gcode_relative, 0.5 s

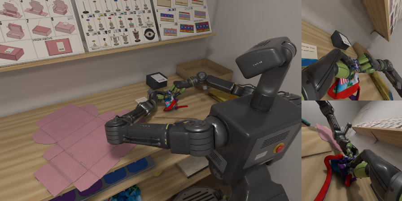R 559 5 808, 7 56 -83, 9 82 56, 0, tips 14 41 125, 24 48 125, 6 51 126, -10 43 56, -22 42 51. L 555 37 833, -4 -99 -14, -100 4 -1, 0, tips 15 -41 124, 24 -51 125, 6 -50 124, -10 -43 56, -22 -42 51. Base. Camera -291 546 1466, 75 -34 -57, -40 -91 2

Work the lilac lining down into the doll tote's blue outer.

T1 G91 G1 X-1.0 Y2.5 Z-5.5 A0.9 B0.0 C0.0 S0.0
T2 G91 G1 X-0.6 Y1.5 Z8.8 A0.0 B0.0 C0.0 S0.3
